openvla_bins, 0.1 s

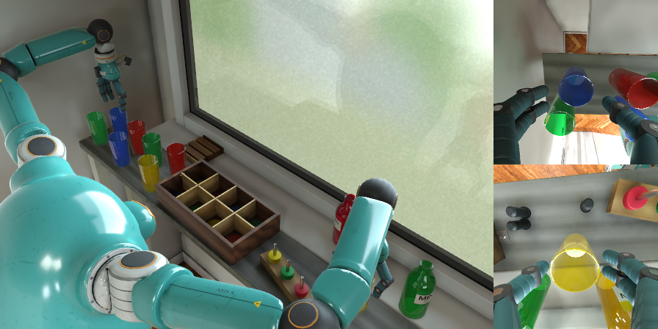R 244 246 1019, 2 79 61, -68 -44 59, 69, tips 0 -44 146, 12 43 147, -12 43 147. L -423 -202 1522, 1 79 62, 68 45 -58, 69, tips 0 43 145, 12 -42 146, -12 -43 146. Base. Camera 1868, -1 -78 -62

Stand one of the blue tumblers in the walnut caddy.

128 128 128 128 128 128 142 128 128 128 128 128 128 128 128 128 128 136 134 128 128 128 140 128 128 128 128 128 128 128 128 128 128 128 128
